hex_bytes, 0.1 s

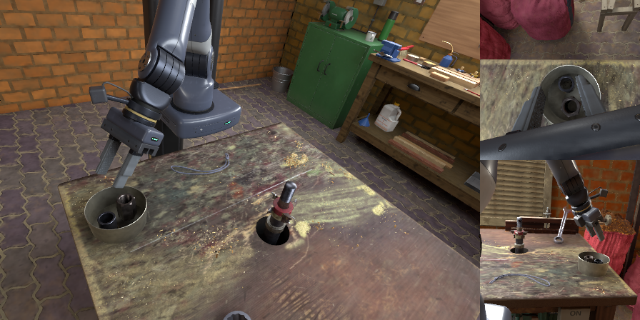R -193 383 379, -34 80 -49, -81 1 58, 44. Camera 529, 10 62 78, 99 -16 0

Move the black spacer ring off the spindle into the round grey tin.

8067FD7BE80080080047A
